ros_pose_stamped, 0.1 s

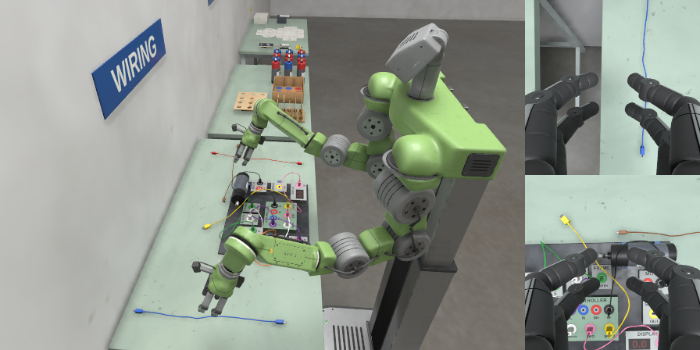R 569 -335 1068, 41 0 -91, 0 -100 0, 30, tips 18 -23 147, 18 23 146, -18 23 147, -18 -23 147. L 570 338 1041, 41 0 -91, 0 -100 0, 30, tips 18 23 147, 18 -23 147, -18 -23 147, -18 23 146. Base. Camera 376 942 1925, 6 -80 -59, -100 -8 0
right_pose: {position: {x: 0.5694, y: -0.3350, z: 1.0684}, orientation: {x: 0.978, y: -0.001, z: 0.209, w: 0.001}}
right_gripper: {position: 0.0303}
right_thumb: {thumb_x: 0.0184, thumb_y: -0.0232, thumb_z: 0.1466}
right_index: {index_x: 0.0184, index_y: 0.0232, index_z: 0.1464}
right_middle: {middle_x: -0.0184, middle_y: 0.0231, middle_z: 0.1467}
right_ring: {ring_x: -0.0184, ring_y: -0.0228, ring_z: 0.1465}
left_pose: {position: {x: 0.5702, y: 0.3377, z: 1.0407}, orientation: {x: 0.978, y: -0.002, z: 0.207, w: 0.000}}
left_gripper: {position: 0.0296}
left_thumb: {thumb_x: 0.0184, thumb_y: 0.0228, thumb_z: 0.1469}
left_index: {index_x: 0.0184, index_y: -0.0228, index_z: 0.1466}
left_middle: {middle_x: -0.0184, middle_y: -0.0228, middle_z: 0.1466}
left_ring: {ring_x: -0.0184, ring_y: 0.0229, ring_z: 0.1463}
base: {forward: 0.0000, left: 0.0000, turn_left: 0.000}

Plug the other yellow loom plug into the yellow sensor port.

right_pose: {position: {x: 0.5686, y: -0.3364, z: 1.0683}, orientation: {x: 0.978, y: -0.001, z: 0.209, w: 0.000}}
right_gripper: {position: 0.0300}
right_thumb: {thumb_x: 0.0184, thumb_y: -0.0225, thumb_z: 0.1465}
right_index: {index_x: 0.0184, index_y: 0.0233, index_z: 0.1464}
right_middle: {middle_x: -0.0184, middle_y: 0.0226, middle_z: 0.1466}
right_ring: {ring_x: -0.0184, ring_y: -0.0234, ring_z: 0.1465}
left_pose: {position: {x: 0.5695, y: 0.3364, z: 1.0415}, orientation: {x: 0.978, y: -0.002, z: 0.207, w: -0.001}}
left_gripper: {position: 0.0298}
left_index: {index_x: 0.0184, index_y: -0.0229, index_z: 0.1465}
left_middle: {middle_x: -0.0184, middle_y: -0.0229, middle_z: 0.1465}
left_ring: {ring_x: -0.0184, ring_y: 0.0230, ring_z: 0.1462}
base: {forward: 0.0029, left: 0.0170, turn_left: 0.000}
